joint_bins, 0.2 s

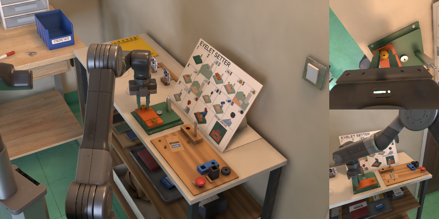R joints -32 54 57 0 69 166, 635 288 47, 0 0 -100, 72 -69 0, 24. Torso joints 425. Base. Camera -492 -709 1136, 63 50 -59, 62 -79 0

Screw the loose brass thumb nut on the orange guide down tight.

128 128 128 128 129 130 80 128 128 128 128
